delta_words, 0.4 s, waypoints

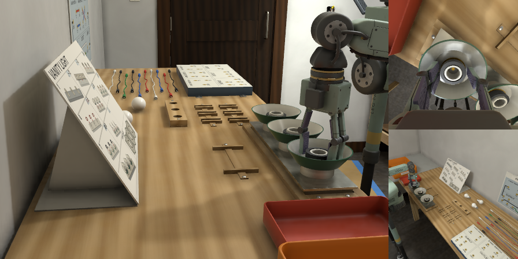R 264 325 862, 0 100 0, -68 0 73, 61. Base. Camera 1253, 0 31 95, 100 -1 0

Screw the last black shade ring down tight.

R away 1 ccw 56 close 1 B500500500
